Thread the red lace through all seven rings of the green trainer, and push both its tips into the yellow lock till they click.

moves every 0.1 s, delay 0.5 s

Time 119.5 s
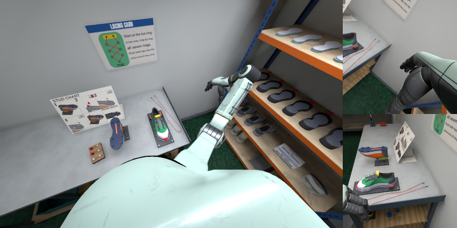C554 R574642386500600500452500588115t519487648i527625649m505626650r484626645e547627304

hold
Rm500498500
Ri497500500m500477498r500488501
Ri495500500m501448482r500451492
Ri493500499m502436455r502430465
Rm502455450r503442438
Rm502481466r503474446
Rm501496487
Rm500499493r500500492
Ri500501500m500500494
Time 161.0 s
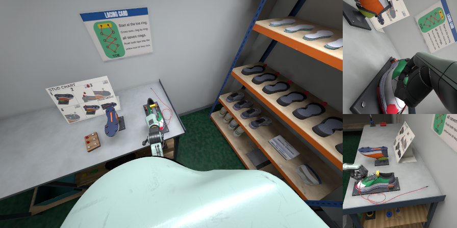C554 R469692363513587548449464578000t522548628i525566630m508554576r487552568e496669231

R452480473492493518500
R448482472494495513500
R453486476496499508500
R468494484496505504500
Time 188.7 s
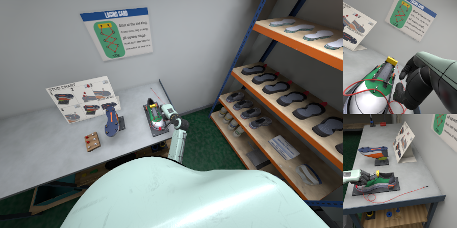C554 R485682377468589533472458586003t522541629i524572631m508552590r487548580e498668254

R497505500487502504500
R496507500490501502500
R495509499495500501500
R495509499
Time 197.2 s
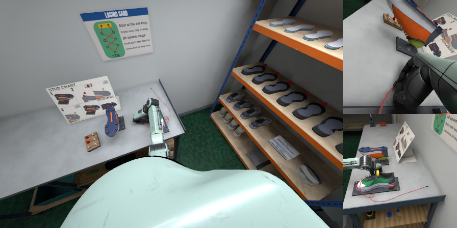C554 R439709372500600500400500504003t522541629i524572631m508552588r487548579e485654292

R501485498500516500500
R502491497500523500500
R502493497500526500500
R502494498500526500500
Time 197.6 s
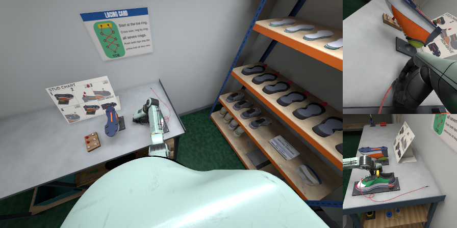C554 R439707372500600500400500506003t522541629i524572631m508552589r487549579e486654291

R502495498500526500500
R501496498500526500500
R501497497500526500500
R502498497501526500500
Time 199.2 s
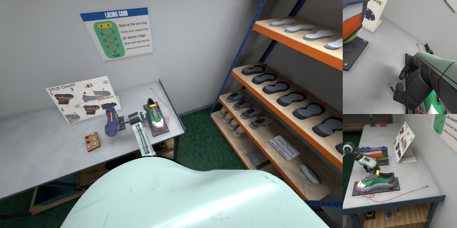C554 R442699368500600500502500600003t522541629i524572631m508552589r487549579e483665264

R500500497499526499500
R500500497499525500500
R500500497499524500500
R500500497499522500500
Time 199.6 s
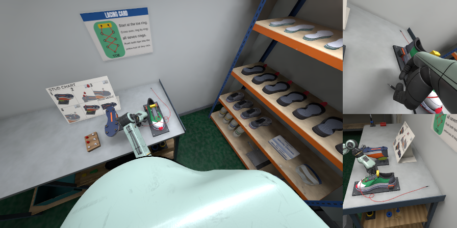C554 R443699367499600500542500591003t522541629i524572631m508552589r487549579e478664267

R500499499499517499500
R500499499499511499500
hold
R500500500
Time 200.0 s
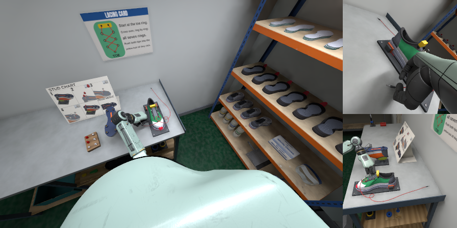C554 R443699366499600501574500568003t522541629i524572631m508552589r487549579e472661272

hold
hold
R500502500500495500500
R501503500500489500500
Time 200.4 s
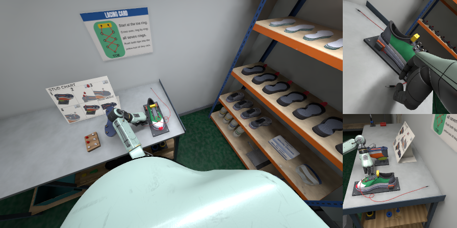C554 R443699365500600500585500553003t522541629i524572631m508552589r487549579e468658276

R502505500500484500500
R502506500500480500500
R502507500500478501500
R502507501500477501500
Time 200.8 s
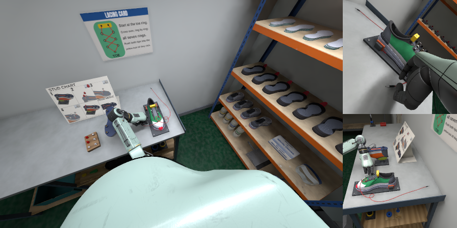C554 R443699365500600500583500556003t522541629i524572631m508552589r487549579e469659276

R502507500501477500500
R502507500501478500500
R502508500500480501500
R502510500500482501500
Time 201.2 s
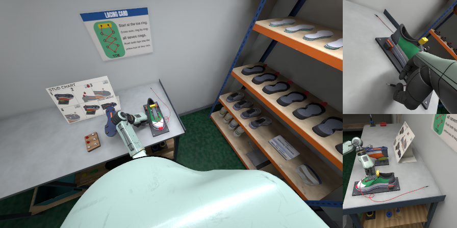C554 R444701365500600500563500577003t522541629i524572631m508552589r487549579e474662270

R501513501501488500500
R500514500501494500500
R500509500
R501503500
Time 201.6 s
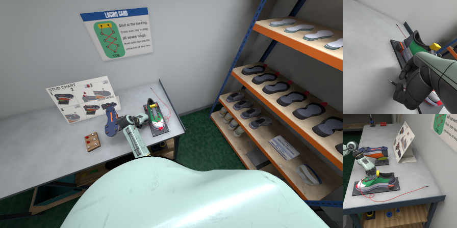C554 R444705366500600499534500594003t522541629i524572631m508552589r487549579e481665264

hold
hold
Rt501503500i500497501
Rt500505500i500496501
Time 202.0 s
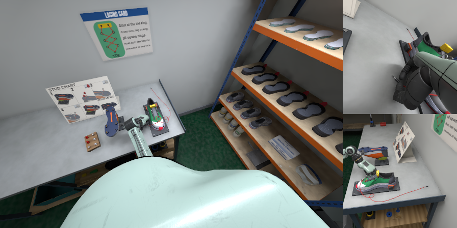C554 R445710366500600500522500597003t522541629i524572630m508552589r487549579e483666261

Ri500495501
Rt500504500i500495500
Rt500504500i500495500
Rt500499500i500499500
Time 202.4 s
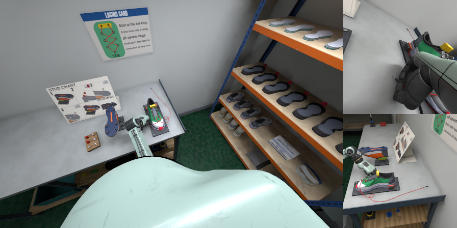C554 R445710366500600500523499597002t522541629i524571630m508552589r487549579e483666261

Rt501503497i501496498m500500499r500500499
Rt501504497m500500498r500500498
Rt501504498m500500497
Rr500500498
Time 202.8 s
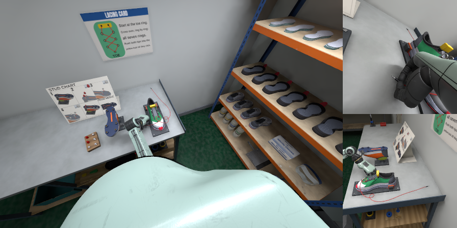C554 R445710366500600501523499597000t522546629i525565631m508552589r487549579e483666261

Ri500496499m500500498
Rt501505498r500500498
Ri501495498m500500498
hold
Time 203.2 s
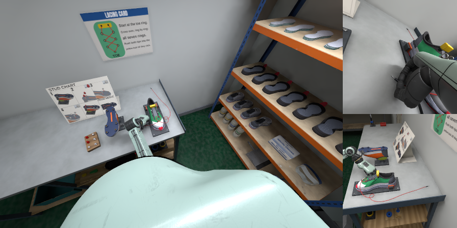C554 R445710366500600500523500597000t522546628i525564630m508552587r487549578e483666261

Rt501507497i501494497r500501499
hold
hold
Rt501509496i501493496m500500499r500500499
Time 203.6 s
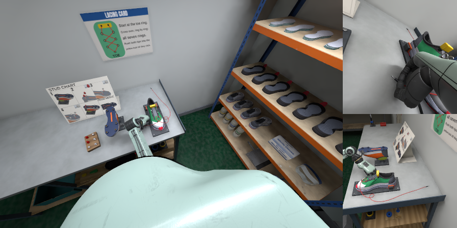C554 R445710366500600500523500597000t522546628i525564630m508553585r487549576e483666261

hold
Rt502510495i502492495m500500498r500500498
hold
Rt502511494i502490495
hold
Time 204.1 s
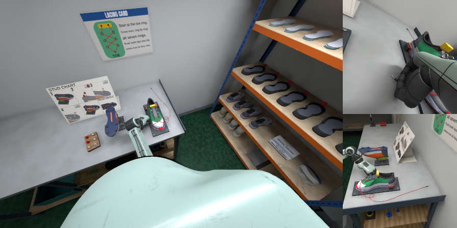C554 R445710366500600500523500597000t522546628i525564630m508552584r487550575e483666261

R499500500
R500492500t502513493i502489493m500500499r500501499
R500481500i502488493m500501498
R500477500i502489494m500501497r500501497
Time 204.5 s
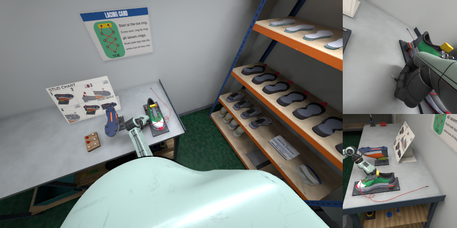C554 R445710366500600500523500597000t522547628i526564630m508553582r487550573e483666261

R500479500t502511494i502490495m500500497r500501497
R500487500m500500497r500501497
Ri502491495m500501497
Rr500500499
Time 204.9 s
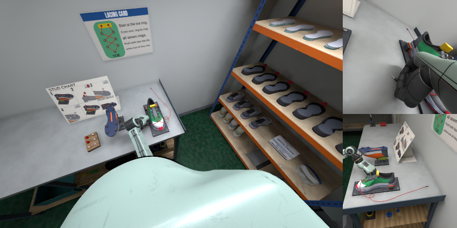C554 R445707366500600500523500597000t522547629i525564630m508553581r487550572e483666261

hold
hold
R500489500501499499500
R501475499503497498500
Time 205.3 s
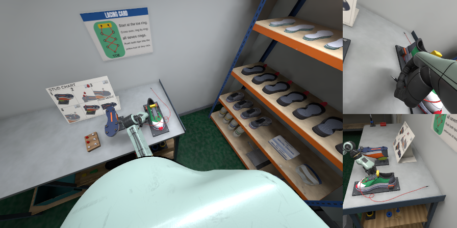C554 R445700366500600500523500597000t522547629i525564630m508553578r487551569e482666262

R502461499505496497500
R503451498507495496500t501512494i500490494
R504444498507494496500t502514492i501488492
R506440499508493495500t502516491i502486491
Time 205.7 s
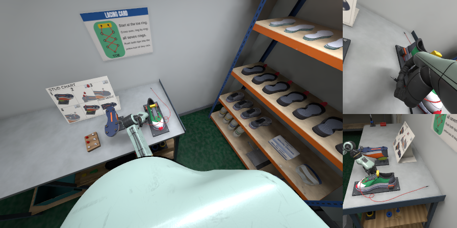C554 R445699366500600500522500597000t522547629i527564631m508554576r487551568e482666262

R512439501509492494500t503518489i503484490
R520442502509492494500t504520488i504482488
R531448506509492494500t504522486i504480486
R540456509509492494500
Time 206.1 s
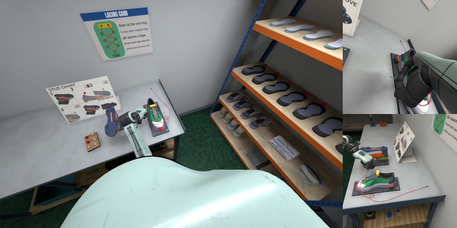C554 R446681365505599510516490598000t522547629i525563630m508554576r487551568e481665263

R549466512509493494500
R554475514509493495500r500500499
R555485514509493495500
R555493514509494495500
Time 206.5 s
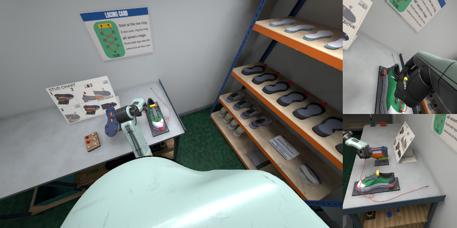C554 R453654367511596524502475597000t522547629i525563631m508554576r487551568e481664268

R552509512509493495500
R547527510510492494500
R532545506510493494500
R514555501510494495500
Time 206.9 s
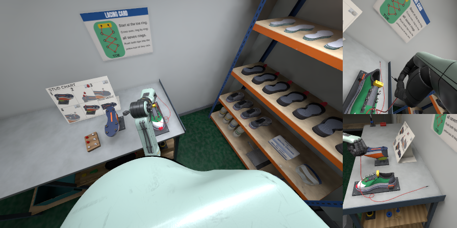C554 R475640373515591539488463592000t522547629i525563631m508554576r487551567e489665269

R496554499508495496500
R483547499506496497500
R474535501504497498500
R469524502503498499500
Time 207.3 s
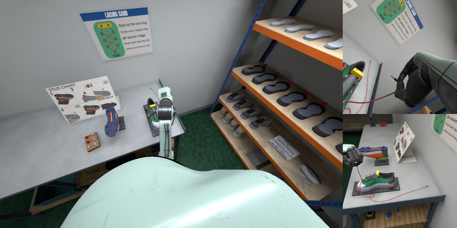C554 R497647378517583552474452584000t522547629i525563631m508554576r487551567e496668255

R468517502502498499500
R469514502t504519488i504483488m500500499
R474513501501499500500t503516491i503485491r499501500
R480513500501499500500
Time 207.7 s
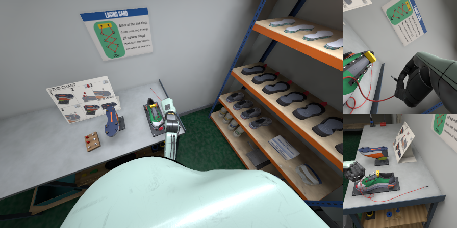C554 R494668379517577562466446577000t522548629i525563631m508554576r487551567e495669240

R486513499t502513493i502488493
R491510499t502511494i502490494
R495507499
hold
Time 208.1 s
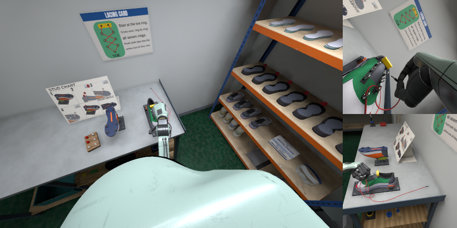C554 R481675380517575564464444575000t522548629i525563631m508554575r487551567e495669239

hold
hold
hold
hold
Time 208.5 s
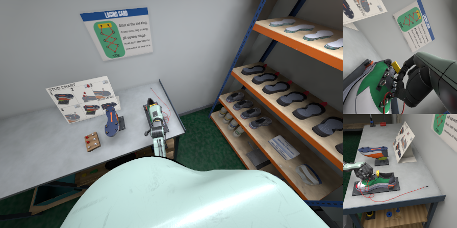C554 R475680380517574565463444574000t522547629i528563631m508554575r486552567e495669238

hold
R499500500499504498500
R499499499497509496500
R498498499496512495500
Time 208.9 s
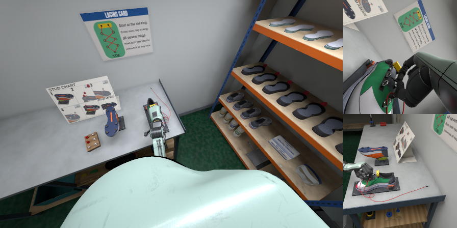C554 R475680380517575565463444574000t521547629i528563631m508554575r486552567e495669238

R498497499495514494500t503513492i500488493m500500501
R497497499494516493500t503515491i500486492
R498498499494517492500t504517489i502485490
R498499499494518492500t504517490
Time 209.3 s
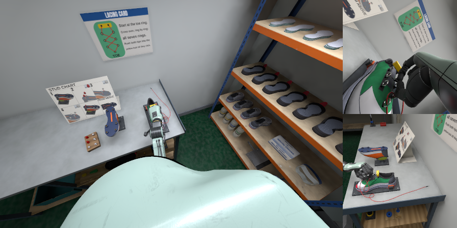C554 R475680380521575563465446576000t521547629i528563631m508554575r486552567e495669239

R498499499493518492500i503486491m500500501r501499501
R498499499494516493500m500499502r501499502
R498500499496512495500t504518489i503485490
R499500500497507497500t505518489
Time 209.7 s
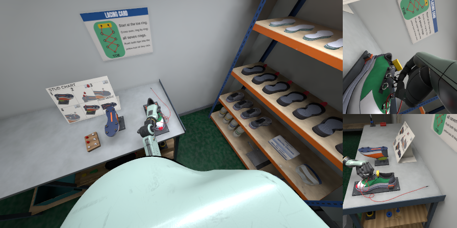C554 R475679379541576550479454587000t520548629i525562631m508554576r486552567e492669247

R500500500t505519488i504484489
hold
Rt504516491i503487492m500501498r500500499
Rt503512493i502490494r500501498
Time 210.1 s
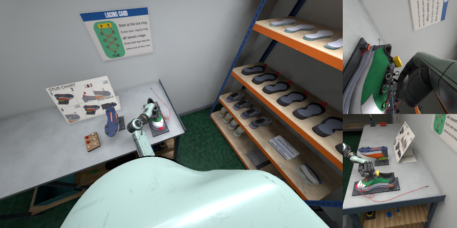C554 R476679377559574532497463593000t520548629i525562631m508554577r487551568e485667257

hold
hold
hold
hold
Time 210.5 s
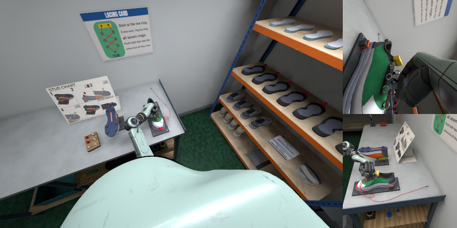C554 R476679377561574528500465594000t520548629i525562631m508553578r487551569e484667259

hold
hold
hold
hold
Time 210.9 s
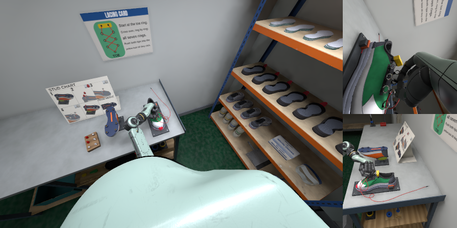C554 R476679377561574528500465594000t520548629i527562631m508554576r487552567e484667259

hold
hold
R500499501503503502500
R499498501505505504500
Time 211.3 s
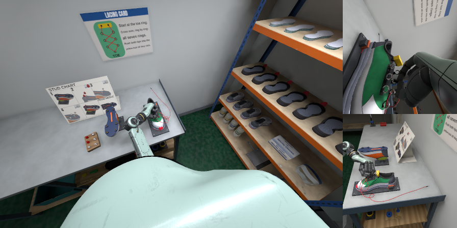C554 R476679377561574528500465594000t520548629i527562631m508554576r487552567e484667259

R499499501503503504500
R499500500
R497501500499501502500
R496502500499501502500
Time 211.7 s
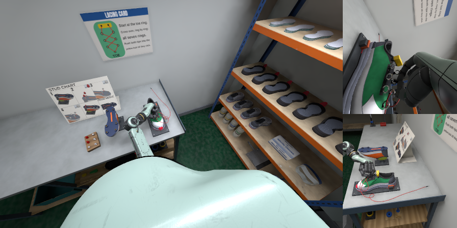C554 R476679377561574528502463593000t520548629i527562631m508554576r487552567e484667259

R496503500499500502500
R496503500499500502500
R496502500
R497501499
